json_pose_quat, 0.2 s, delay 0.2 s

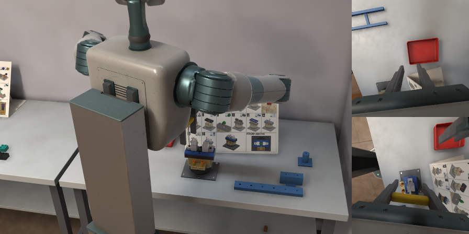R 363 58 1024, 1 0 -100, 99 12 1, 79. L 451 238 978, 0 0 -100, 92 39 0, 42. Base. Camera -837 -801 2019, 68 52 -52, 59 -81 -4
{"right": {"position": [0.363, 0.058, 1.024], "rotation": [0.004, 0.665, 0.747, 0.000], "gripper": 0.079}, "left": {"position": [0.451, 0.238, 0.978], "rotation": [0.000, 0.554, 0.833, 0.000], "gripper": 0.042}, "base": [0.000, 0.000, 0.000]}

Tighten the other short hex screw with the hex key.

{"right": {"position": [0.365, 0.057, 1.023], "rotation": [0.001, 0.967, 0.254, 0.003], "gripper": 0.069}, "left": {"rotation": [-0.001, 0.554, 0.833, 0.000]}}
